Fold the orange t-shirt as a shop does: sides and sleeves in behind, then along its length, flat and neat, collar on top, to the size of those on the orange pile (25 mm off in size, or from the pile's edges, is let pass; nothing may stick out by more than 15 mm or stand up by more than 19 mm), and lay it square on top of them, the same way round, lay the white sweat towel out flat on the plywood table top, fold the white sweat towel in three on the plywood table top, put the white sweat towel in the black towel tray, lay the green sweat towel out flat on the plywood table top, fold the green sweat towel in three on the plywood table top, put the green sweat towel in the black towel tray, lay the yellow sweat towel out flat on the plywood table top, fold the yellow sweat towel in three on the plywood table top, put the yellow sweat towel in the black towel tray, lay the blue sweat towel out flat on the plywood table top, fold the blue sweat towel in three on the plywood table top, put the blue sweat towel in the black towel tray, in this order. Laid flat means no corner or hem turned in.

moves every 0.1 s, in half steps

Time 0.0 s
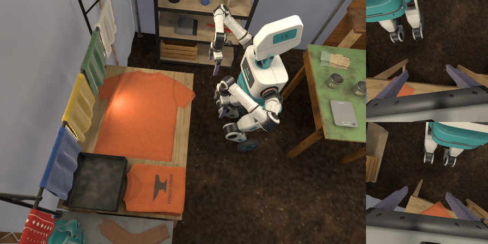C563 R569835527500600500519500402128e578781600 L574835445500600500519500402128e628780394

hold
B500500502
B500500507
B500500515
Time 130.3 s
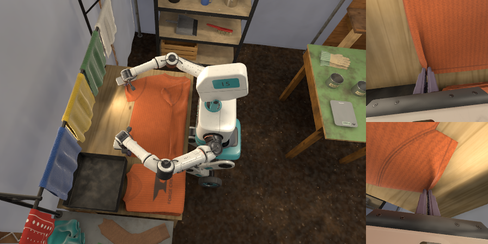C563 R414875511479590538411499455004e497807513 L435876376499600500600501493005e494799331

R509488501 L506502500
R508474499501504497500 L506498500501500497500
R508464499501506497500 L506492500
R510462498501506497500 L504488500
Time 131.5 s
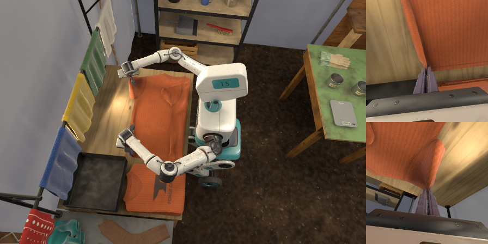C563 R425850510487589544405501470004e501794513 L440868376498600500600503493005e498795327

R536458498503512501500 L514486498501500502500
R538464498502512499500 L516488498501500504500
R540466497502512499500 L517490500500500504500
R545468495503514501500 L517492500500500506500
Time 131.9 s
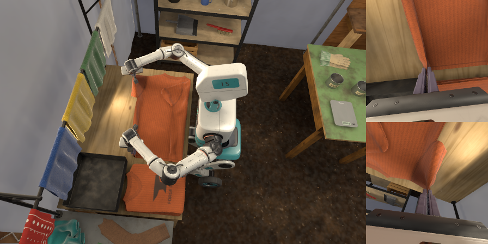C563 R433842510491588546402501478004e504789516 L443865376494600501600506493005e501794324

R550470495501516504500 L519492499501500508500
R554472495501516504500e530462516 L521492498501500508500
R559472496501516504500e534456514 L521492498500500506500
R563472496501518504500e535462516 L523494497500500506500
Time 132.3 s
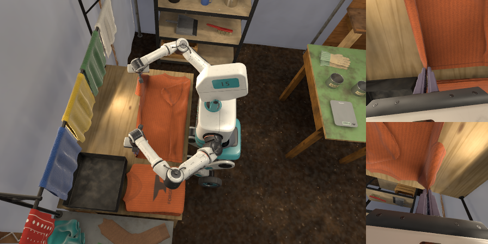C563 R446835509493587548401497490004e510781520 L448863375489599501599512493005e505793319

R563476496501518504500e538462513 L523496499501500508500
R565480495501518504500e536466514 L522496500501500508500
R567484495501518504500e532472515 L523496497500500506500
R562490494501516504500e536470509 L521498498501500508500
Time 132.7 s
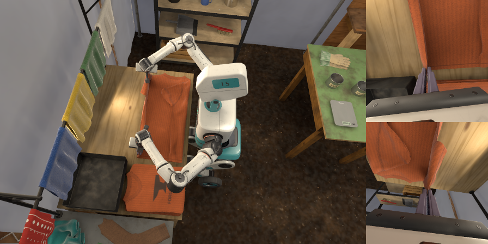C563 R460832508496586550400494503004e518774523 L453862375482598502598518493005e510793315

R561494495501516504500e535470507 L519500499501500508500
R562500494500518504500e531480513 L518502497499500509500
R563510496500518504500e527488519 L518502497500500511500
R563518496500518504500 L519506499500500511500
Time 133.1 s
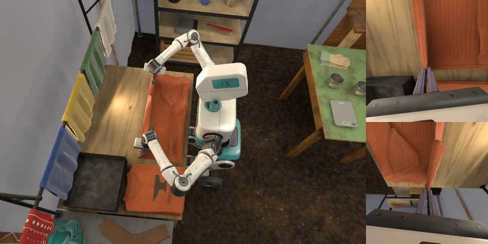C563 R474833507499586551402489516004e525769526 L457863375475597502596525493005e514794311

R562522494500516506500 L517508500500500511500
R561526495500516506500 L517510500500500511500
R558528494498516505500 L516510498502500510500
R554532495498516505500 L514510498502500510500
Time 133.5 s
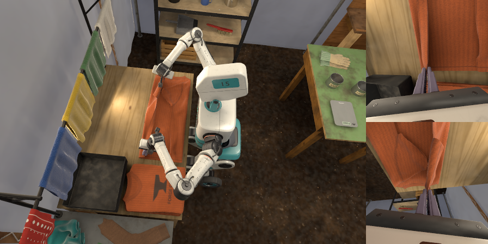C563 R486838506500586551405484527004e530769531 L460865374467594503594533494005e518796307

R550534495500516504500e515498509 L513512499502500510500
R544534497500516504500 L511510500500500511500e515502490
R540532497500516504500 L510510498499500509500
R538536498500514504500 L509508501501500508500
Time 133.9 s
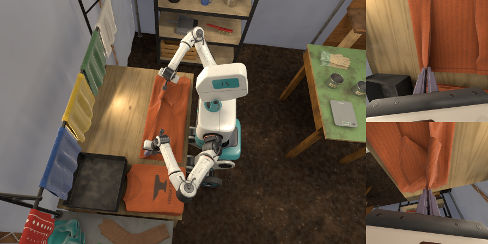C563 R496846505503586551410480538004e532769533 L463867374460592503591540493005e521798305

R533538497499512503500 L508508499501500508500
R529540497499512503500e492514512 L506508500500500506500
R527542498499512503500e489516511 L504508500500500506500
R525542498499510503500 L504508500500500506500
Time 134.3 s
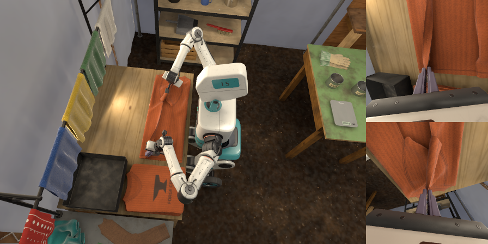C563 R502855505505586550414478545004e531771534 L464869374455589504589545494005e523800303

R523542497499510503500 L506508500500500506500
R516540498499510503500 L504508500500500506500
R513538499499510503500 L504508499500500506500
R511536500498508501500 L504508499
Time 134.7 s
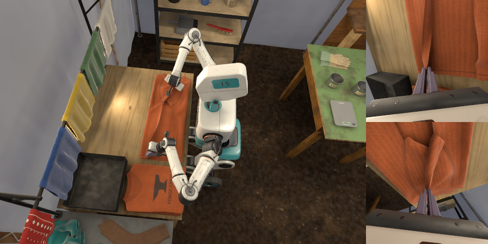C563 R506863504507587549418477552004e528774535 L465871374451587504587549494005e524801302

R508536499496508501500 L503508501501500504500
R504534500496506501500 L501508502500500506500
R504528499498506501500 L502508499
R502516499 L502504499501500502500
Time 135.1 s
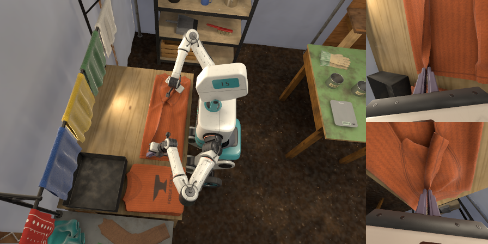C563 R507870504508588548420477556004e526777535 L465872374448585504585552494005e524803301

hold
R500502500
hold
R502500499 L502502499
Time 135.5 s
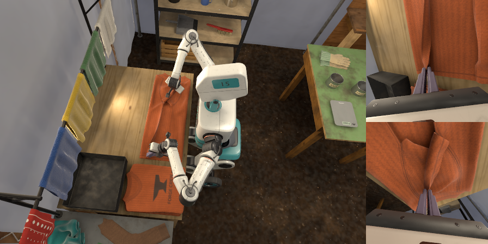C563 R507870504508588547420477556004e525777535 L466872374448585504585552494005e524803301

R507500497498500501500 L510502498498500494500
R516502496496500500504 L518500497497500488506
R519504494e508496503 L519498499496500484500
R518504491495500498522e507496501 L519498499498500484521
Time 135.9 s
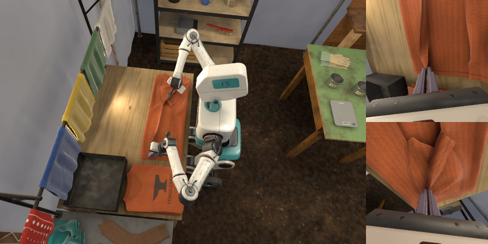C563 R510871503509589545420479556004e526777536 L469872374456590502590544493006e524802302

R515500490491498495500 L521498498498500484500
R514494488486498493522 L521494498500500483512
R511488489483498494500 L519488499499500481500
R505482491481500495500 L517484500497500477500
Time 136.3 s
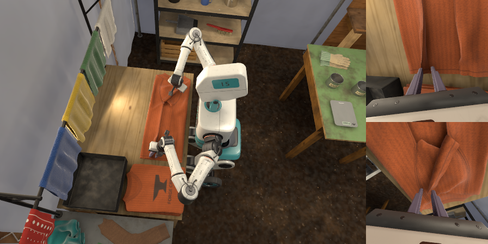C563 R513869501512593536419488557028e530778540 L474870373469595502595531493028e523800303

R504478494483500494500 L513480501497500477500
R502474495483500496500 L509476501498500479500
R502474495486498497500 L506476500499500481500
R501478497488498496503 L504478500500500485503e493480514
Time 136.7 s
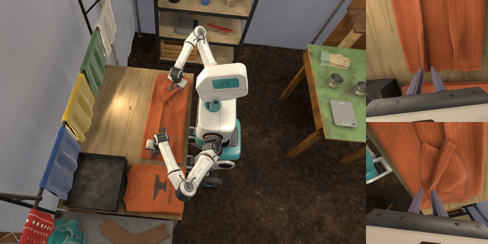C563 R514864499514596524418498557028e538782547 L475865374484599501598516493028e520796306

R499486498 L503486501499500492500
hold
R500500500500500500500
R500502500500500500503
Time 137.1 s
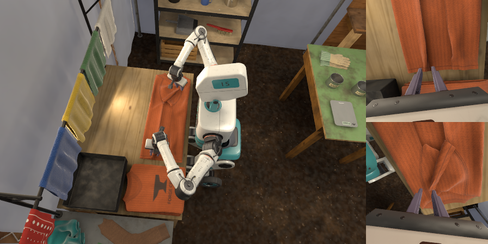C563 R513863499515596522418500557031e539782548 L476864374486599500599514493031e520794307

hold
R500500500
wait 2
R497500499498494501500
R495500498497486499500 L499500498501502497497
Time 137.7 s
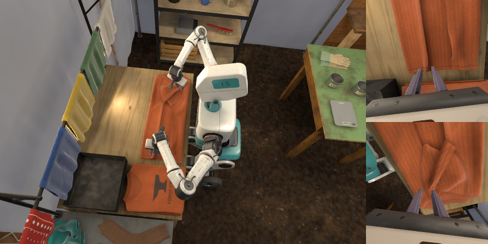C563 R513863499515596522417500556031e539782549 L476864374486599500599514493031e520794307

R493500499496482500500
R492500497496482500503 L500500500499502498500
R492500497496482500500 L500500500499502498500
R492500497496480500500 L499500498499504498500
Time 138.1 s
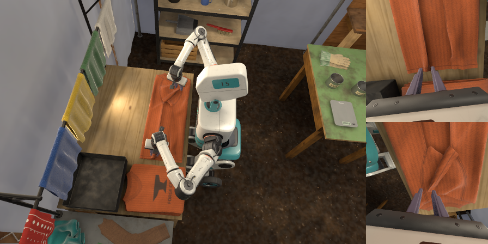C563 R512863499512597521410502544031e539784549 L476864374488599501599512491028e519794307

R492500497496478500500e503500503
R492500497496476500500 L500500500499502498497
R491500495496476500500 L500502500501504497500
R491502495494476500503 L500502500501504497500
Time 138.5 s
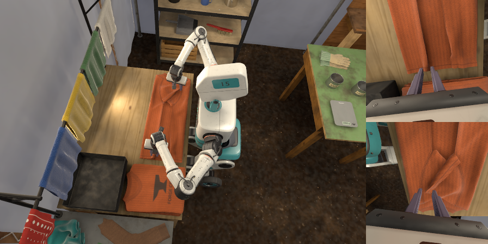C563 R510863498509598520404503527034e539784550 L476864373489599501599511488025e519794307

R491500495494476500500 L499500498499504496500
R491500495494474500500 L500500500499504496496
R491502495494474500500 L498502501
R491502495493472499504 L499502498501502497500
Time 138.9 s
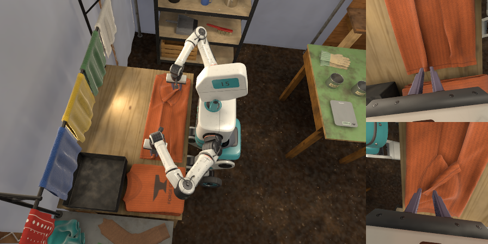C563 R508863497505599516400504508037e540787551 L475865373491600501599509486021e519794307

R491500495493472499500 L499502498500504496500
R491500493494472500500e503504503 L500502500499504496497
R491500493494470500500e505502502 L498502501499504498500
R491500495494468500503 L499502498499504498500
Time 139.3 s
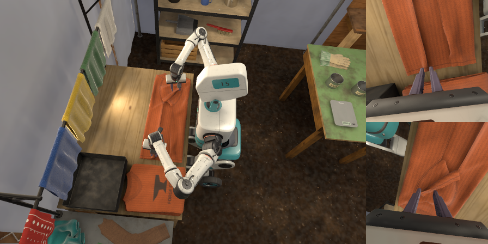C563 R506863495503599512401504486041e541788552 L475865373494600501598506483018e518794308

R491502495493470499500 L499504498500504496500
R493502492493470499500 L498504501500504496496
R491502493494468500500 L498504501499504496500
R491502493492466501504 L500504500499504496500
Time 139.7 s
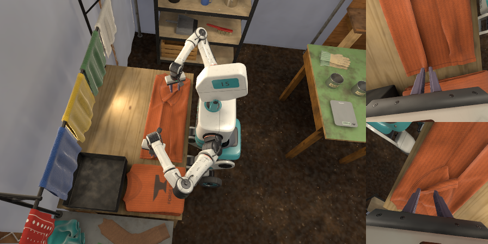C563 R504863494501600508407504463044e541791554 L475866373497600501598503480014e517795309

R493502492491466499500 L499504498499504496500
R493502492493466499500 L497504499501504497496
R493504492494468500500 L498506501501506497500
R490512491494470500500e499504503 L498512501
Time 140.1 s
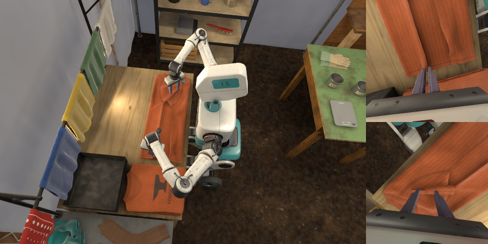C563 R502864492500600502420501440048e541794555 L475867373499600501597501477009e516795309

R492536490496476500500 L496530500499502498500
R493554492500482500493 L494546500499502498500
R491532499500488500500 L496526501500508500500
R487494510500494500490 L501490502500516500505
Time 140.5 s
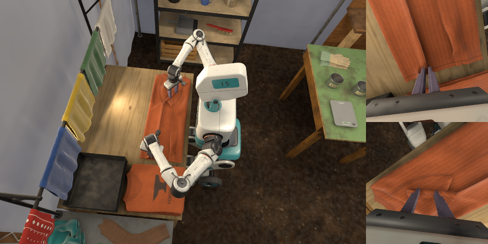C563 R501872491500600500430500429048e539796555 L474873373500600500596500473009e514797310

R482468525500498500490 L502460506501524502500
R475462534500500500490 L500448506500528500510
R474474536500500500486 L501458508500532500500
R473490535500500500491 L500472511500536500514e497486510
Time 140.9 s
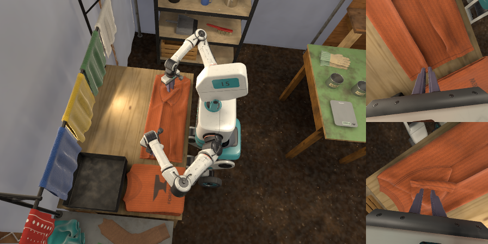C563 R496865497500600500430500428024e542797557 L474864374500600501589500454009e514795310

R473500535 L501480513500538500500e496486510
R475504534501502502495 L499484513500536500518
R478504531 L500488515500536500500
R480504525500500500496 L500490515500536500504
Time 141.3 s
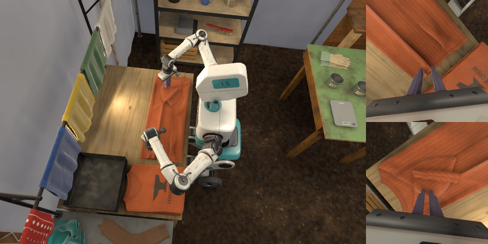C563 R490865504500600500430500429014e543799558 L474861377500600501573500431027e513793312

R485504517 L500488515500536500500
R491506510 L499488513500536500503
R495514504 L499488513500536500500
R498522501 L500490515500534500503
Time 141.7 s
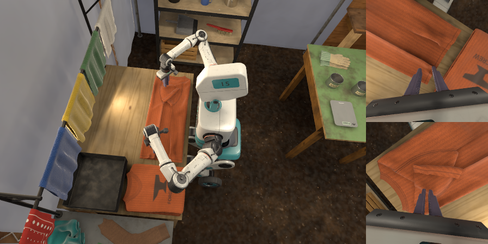C563 R488867507500600499430500428010e543800558 L474858380500600500551500414034e511792314

R500526500e497500499 L500490515500534500500e494492511
R500526500 L501490513500534500503e494490513
R499522498 L501490513500532500500
R498516501500500500504 L499492513500532500500
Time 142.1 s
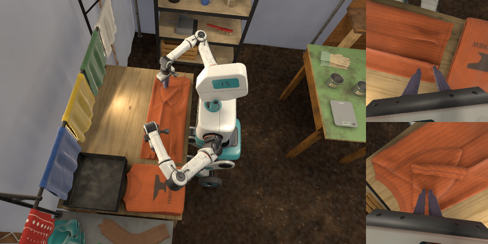C563 R488873507500600500430500428010e543801558 L474856383500600500528500404040e509791317

R497498499 L500492511500532500500
R495480498500500500509 L500494511500532500500
R493466494 L500496511500530500500
R493462492502500499504 L500496511500530500500
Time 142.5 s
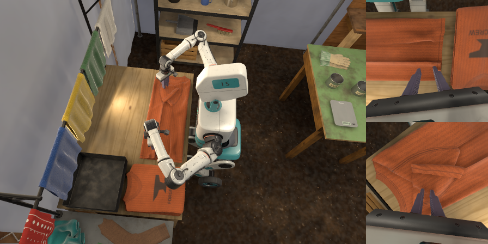C563 R487869506500600500430500428019e542800558 L474855386500600500504500400040e507791319

R490464491503502501500 L501496508500528500500
R487468490504504505503 L501496508500528500500
R486474486504506505500 L501496508500526500500
R484476483506506504503 L500498506500524500500e499496503
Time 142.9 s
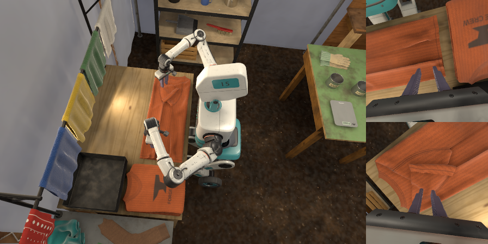C563 R484862504498600502428500430026e539796555 L474854388500600500483500401040e506792320

R479478480507506506500 L500498506500522500500
R478480477507506506503 L500496506500522500500
R475482476504506505500 L500498506500522500500
R474482474504506505503e475472471 L500500504500520500500
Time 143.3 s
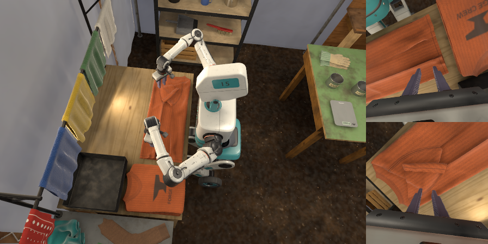C563 R480858499494600507425501434032e534791550 L474853389500600500466500406040e505791321

R474484472504506505500 L500498504500520500500
R474484472504504505503 L500498504501520502500
R471488471504504505500 L500500504500518500500
R471490471504504505500 L501500504500516500500
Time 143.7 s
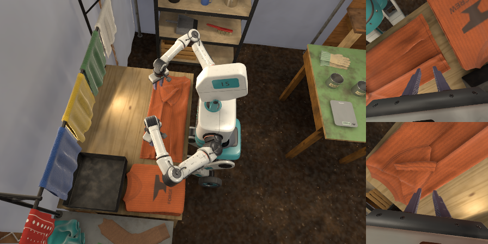C563 R474854493491599511423500437038e528785543 L474853390500600500453500412040e504792321

R472490473503504503500 L501498502500516500500
R475490476503504503500 L501498502500516500500
R485494484
R495498493501500502503
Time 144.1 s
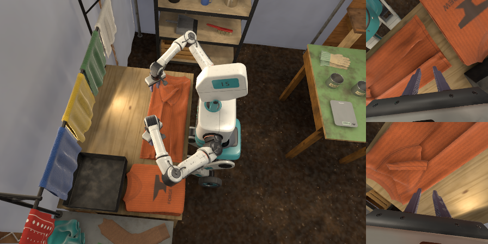C563 R469853488490599514421501439038e522783537 L474853390500600500444500417040e504792322

hold
hold
hold
hold
hold
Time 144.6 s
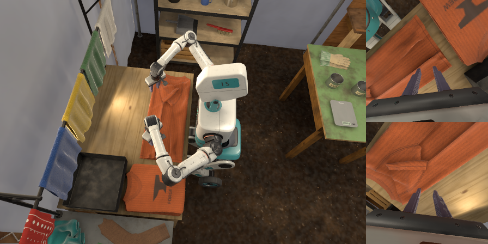C563 R469853488489598514421500439041e523783537 L474853391500600500444500417040e504792322

B500500502
B499500507
B499500514
B499500522
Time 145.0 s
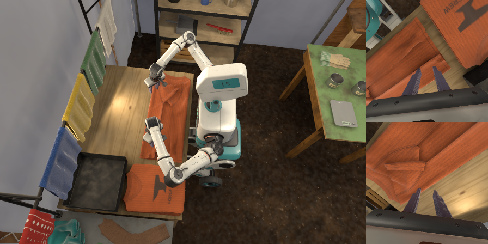C563 R468853485489598513422500437041e521783536 L476853388500600500446500416040e506792320

B499500530
R499500498 B498500537
R499500498 L501500497 B498500544
B498500551
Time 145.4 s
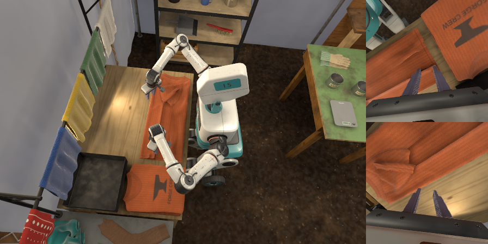C563 R462853471488598512431500428041e510783529 L482853375500600500457500410040e519792313

B497500557
B497500562
B497500566
R499500498 B497499571
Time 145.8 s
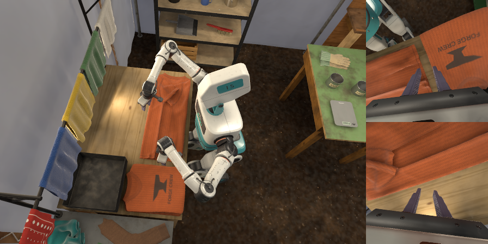C563 R457853448486599510446500416041e493783515 L495853358500600500475500403040e543792304

B497499575
B496500578
B496500580
L502500499 B496500582
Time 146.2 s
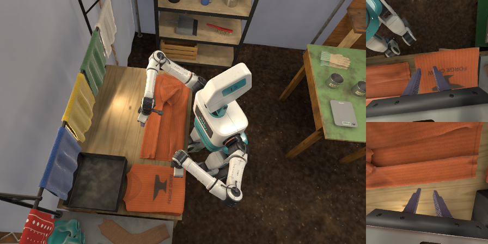C563 R457853419484598506468500405041e476783493 L515853341500600500499500400040e574792300

B496500583
B496500583
B497499583
B497499582
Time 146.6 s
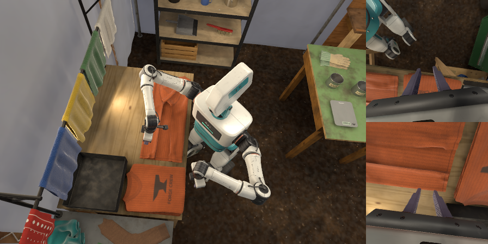C563 R464853389483598502493500400041e465783466 L541853328500600500524500403040e608792303

B496500580
B496500577
B497500574
L498500501500500500500 B497500570
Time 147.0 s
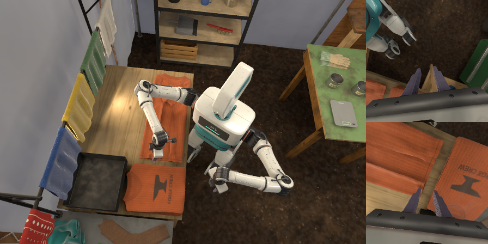C563 R478853364483599498516500401041e460783438 L566853323500600500546500411040e637792314

B497500565
B497500560
B497500554
B498500548
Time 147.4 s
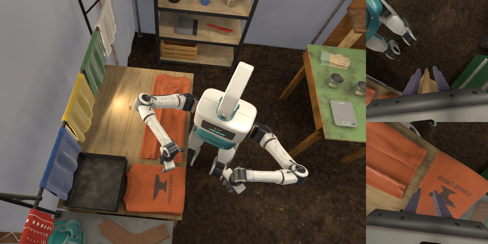C563 R492853348484598495533500406041e462783417 L586853323499600500561500421040e659793327

B498500542
R498500501 B499500535
B499500527
L497500499 B499499520
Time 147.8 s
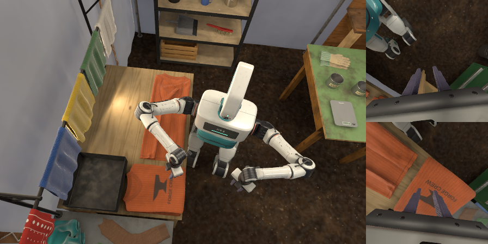C563 R500853340484598493542500409041e464783404 L597853324500600500568500427040e670793337

B499500513
R499500503 B499500505
B491500500
B477500499
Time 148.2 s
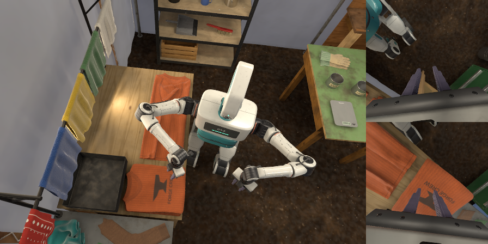C563 R502853341484599493543500410041e465783403 L598853326500600500570500428040e672792340

B462500500
L501498504 B450500500
B445500500
B445500500
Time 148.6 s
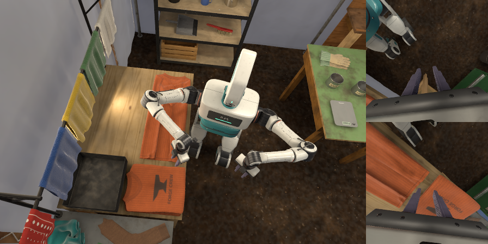C563 R509853362484598493543500410041e471783422 L605853347500600500570500428040e677792358

B452500500
B463500500
B478500500
B493500498
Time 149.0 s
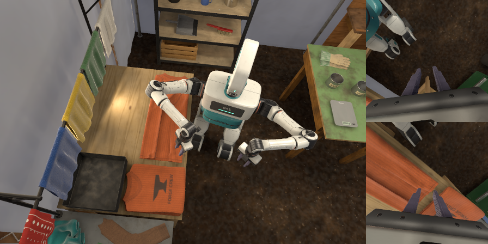C563 R513852376484598492543500410041e475783438 L609853361500600500569500428040e682792375

B501500489
B502500475
R498500501 B501500460
L498498501500502500500 B500500447
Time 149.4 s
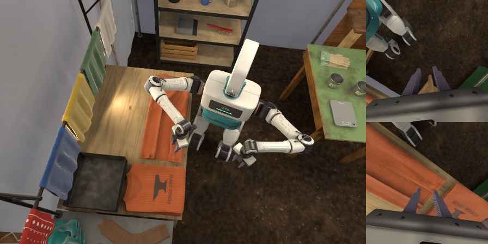C563 R504853383484598494535500406041e474783446 L599853359500600500563500422040e676792368

R498502501500502500500 L497500499 B499500437
L498500501 B499500431
R499500503 B500500429
B500500430
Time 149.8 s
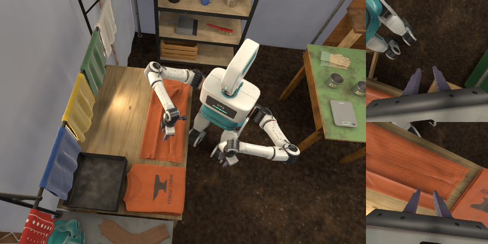C563 R488853403483598498514500401041e472783471 L576853361500600500545500410040e654792354

B500500433
B500500440
B500500451
B500500464
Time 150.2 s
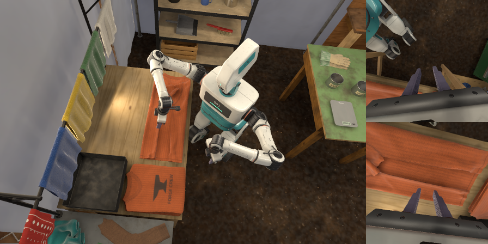C563 R479853422483598500497500400041e474783494 L558853365500600500529500404040e632792345

R501498497 B500500478
L502500499
R501500497
L502500499
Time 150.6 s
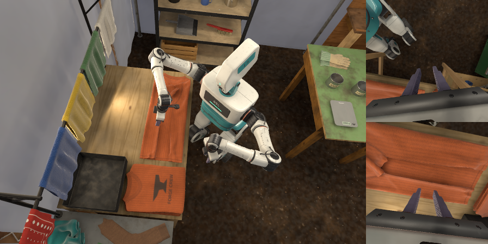C563 R478853425483598501495500400041e476783498 L556853366500600500526500404040e628793344

hold
hold
R500498500 L500498500
R500492500e500492500 L500492500e500492500
R500478500e500478500 L500480500e500478500
